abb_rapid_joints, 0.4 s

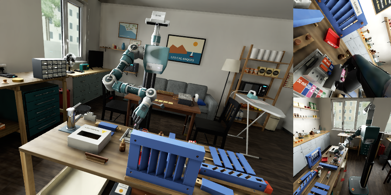R joints 41 25 -77 102 5 -101 74, 474 -62 101, -7 -33 -94, 98 -20 0, 26, tips 15 18 124, 15 72 125, 6 45 63, -10 43 56, -22 41 51. Torso joints 896. Base. Camera 1298 -55 546, -96 4 -29, -1 99 14
MoveAbsJ [40.8,24.7,-77.3,102.2,5.2,-101.2,74.0], vmax, fine, tool0;
g_MoveTo 25.9;
Set_thumb [15.4,17.8,124.4];
Set_index [14.8,72.2,125.4];
Set_middle [6.3,45.1,62.6];
Set_ring [-10.0,42.9,55.9];
Set_little [-21.7,41.5,51.2];
Set_torso [896.5];
Set_base [0.0,0.0,0.0];

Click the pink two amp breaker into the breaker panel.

MoveAbsJ [40.6,22.9,-77.7,99.5,4.5,-100.9,74.4], vmax, fine, tool0;
g_MoveTo 10.7;
Set_thumb [15.9,34.8,121.4];
Set_index [17.5,55.7,122.0];
Set_ring [-10.2,43.2,55.7];
Set_little [-21.4,41.5,51.2];
